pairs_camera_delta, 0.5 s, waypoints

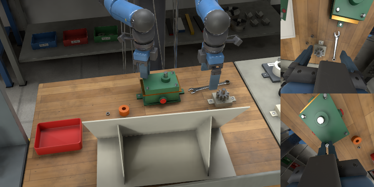R 18 -76 1152, 4 72 70, -30 67 -67, 12. L 246 -60 1104, 4 71 70, -12 -69 71, 94. Base. Camera 839, -4 -72 -70

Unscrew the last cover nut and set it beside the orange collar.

R: position x=+0 y=+0 z=-1 rotation rx=-2.5 ry=-44.8 rz=-43.6 grip=-12 | L: position x=+0 y=+0 z=+0 rotation rx=+0.0 ry=-0.2 rz=-0.1 | base forward=+0 left=+0 turn_left=+0.0
